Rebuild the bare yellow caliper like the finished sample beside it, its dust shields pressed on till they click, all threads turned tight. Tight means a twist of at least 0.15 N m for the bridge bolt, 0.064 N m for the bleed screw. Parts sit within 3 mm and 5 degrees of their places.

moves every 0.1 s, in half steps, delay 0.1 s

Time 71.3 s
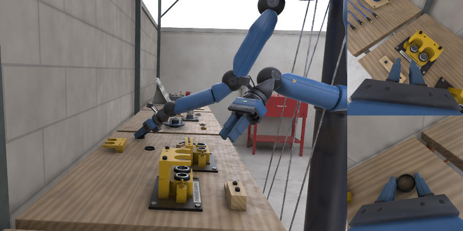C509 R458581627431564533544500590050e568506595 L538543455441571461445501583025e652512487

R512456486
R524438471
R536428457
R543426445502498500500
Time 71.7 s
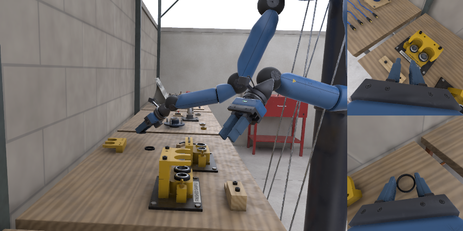C509 R460571624431564533544500590050e576509593 L538543455441571461445501583025e652512487

R549430438
R552440433500496500500
R558456426500494500500
R561470421500492500500
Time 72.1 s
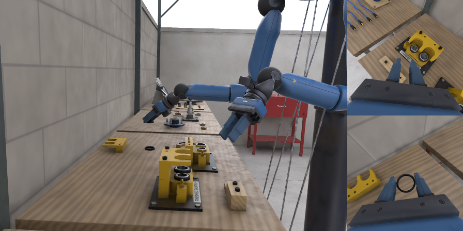C509 R471556611430564532542500591050e592513589 L539543455441571461445501583025e652512487

R564482419500490500500
R564492417500490500500
R565498415500488500500
R565502413500486500500
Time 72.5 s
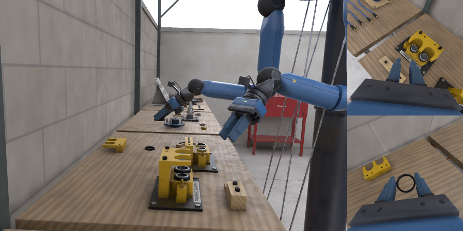C509 R485552593429564528536499593050e606514589 L538543455441571461445501583025e652512487

R565504413498484500500
R565504413498482500500
R565502413500480500500
R565502413500480500500
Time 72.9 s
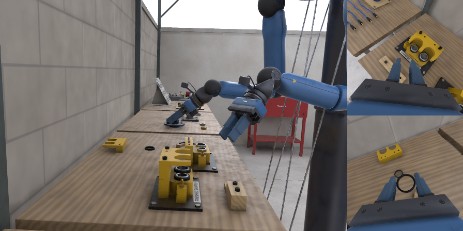C509 R500552574426564519525500597050e617512595 L538543455441571461445501583025e652512487

R565502413500478500500
R565502413500476500500
R564504411498476500500
R563510413499476498500
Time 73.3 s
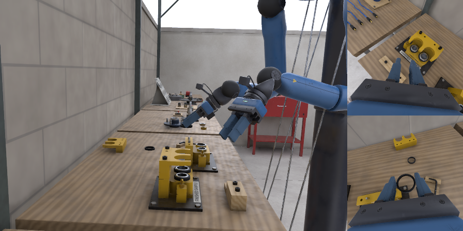C509 R515551556423564507509499600050e621511603 L539543455441571461445501583025e652512487

R554528427500480498500
R541546444500484500500
R522550469
R507544489
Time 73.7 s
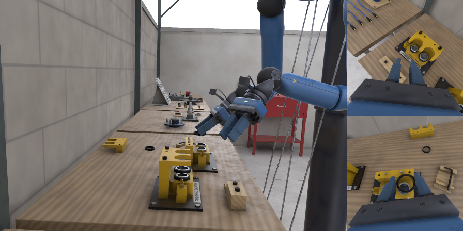C509 R527557540423564496494499600050e617511608 L539543455441571461445501583025e652512487

R500526498
R500510500
hold
hold
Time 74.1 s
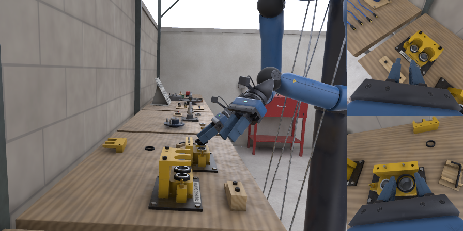C509 R528563539424564495493500600050e616511607 L538543455441571461445501583025e652512487

hold
R500506500500500500490
R498512500
R498516500
R500516500
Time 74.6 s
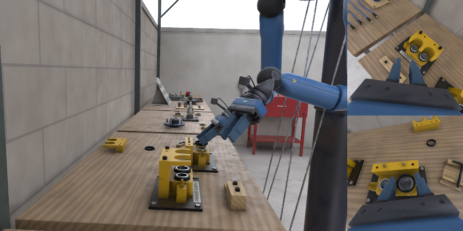C509 R527565539424564495493500600050e616511607 L539543455441571461445501583025e652512487

R502518500
R500518500
R502520500
R501528502
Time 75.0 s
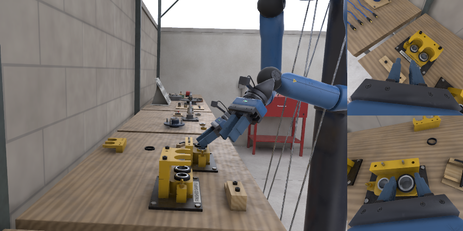C509 R527567539423563495493500600049e615511606 L539542455441571461445501583025e652512487

hold
R501528502
hold
hold
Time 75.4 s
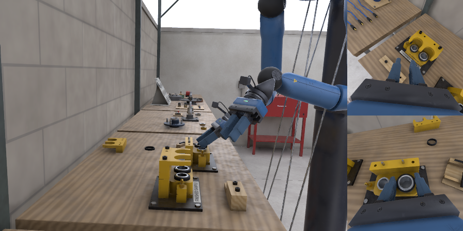C509 R527568539422562495493500600050e615511606 L539542455441571461445501583025e652512487

R500520502
R500514502500500492510
R500508502501500494507
R500502502
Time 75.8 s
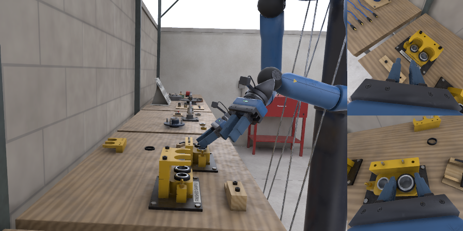C509 R527568539422563495493500600049e615511606 L539543455441571461445501583025e652512487

R500502500501500496500
hold
R500500500
hold
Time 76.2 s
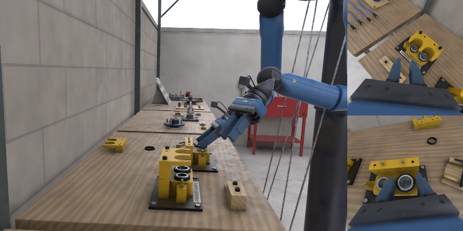C509 R527568539423564495493500600056e615511606 L539542455441571461445501583025e652512487

hold
hold
hold
R504488499
R506472501500502500507
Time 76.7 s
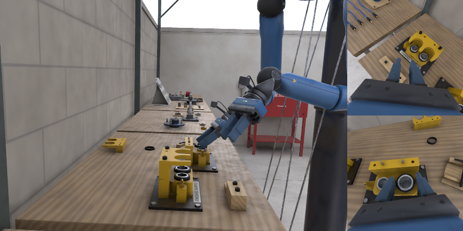C509 R528568539424564495493500600056e615511606 L539543455441571461445501583025e652512487

R497456518500504498500
R484448539500506498500
R465448557500512500500
R448454565500518498500
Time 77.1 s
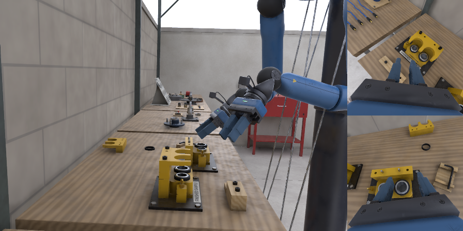C509 R525558544424565498497500600063e618510608 L538543455441571461445501583025e652512487

R432476563500518498500
R418498555500516500500
R411514548500512500500
R410524539500510498500
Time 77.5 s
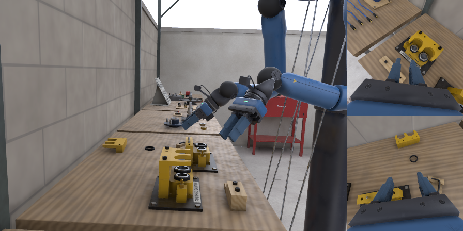C509 R510554558425566507509500600063e620511601 L539543455441571461445501583025e652512487

R408530536500508498500
R409532535
R411532535500504500500
R411532535
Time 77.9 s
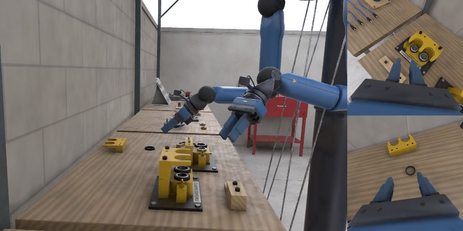C509 R489561566426567511514499599063e608513591 L538543455441571461445501583025e652512487

R418532531
R430532525498500500500
R457532514
R484532504
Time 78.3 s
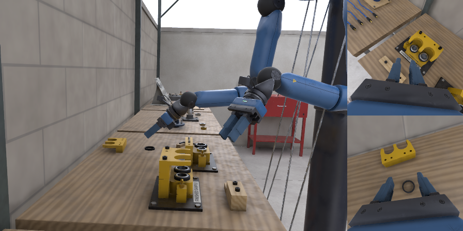C509 R473568572427567511515500599063e593513586 L538543455441571461445501583025e652512487

R498520500
R500504498
hold
hold
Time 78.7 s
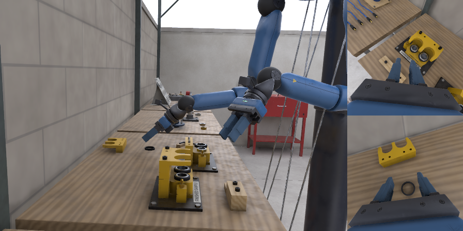C509 R472571572427567511515500599063e590512585 L539543455441571461445501583025e652512487

R506522500502500500500
R513542499
R511546499
R504538499
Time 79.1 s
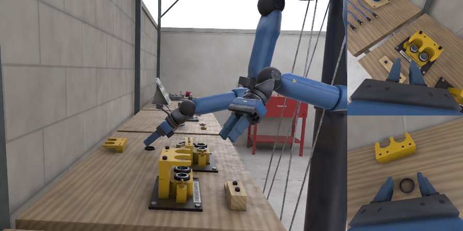C509 R474577572427567511515500599063e590513585 L538543455441571461445501583025e652512487

R502522499
hold
hold
R500500500500500500477
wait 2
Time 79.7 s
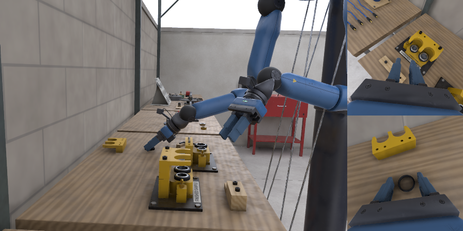C509 R474581572426567511515500599063e589512585 L539543455441571461445501583025e652512487

hold
hold
hold
hold
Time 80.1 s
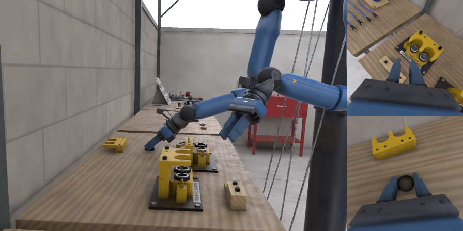C509 R474581572426567511515500599044e589512585 L539543455441571461445501583025e652512487

hold
R500490502
R502476500
R508454494
R516434486
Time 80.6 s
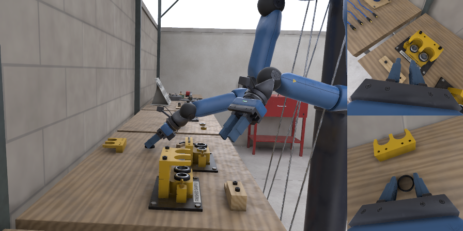C509 R474577572427567511515500599044e590512585 L538543455441571461445501583025e652512487

R524420477
R532416471
R538418464
R544424456500496500500
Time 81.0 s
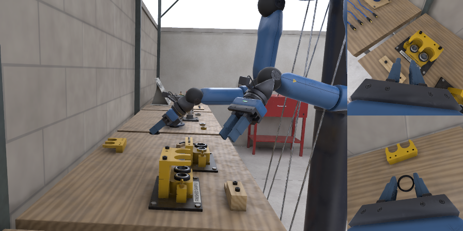C509 R480560566426567511515500599044e598513587 L539543455441571461445501583025e652512487

R555442446500492500500
R563458440500490500500
R568476435500488500500
R572490430500486500500
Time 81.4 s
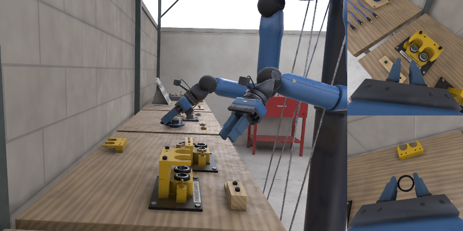C509 R493548554426567507509500600044e605514590 L538543455441571461445501583025e652512487

R572498428500484500500
R574502428498482500500
R574502428498480500500
R572504430500480500500
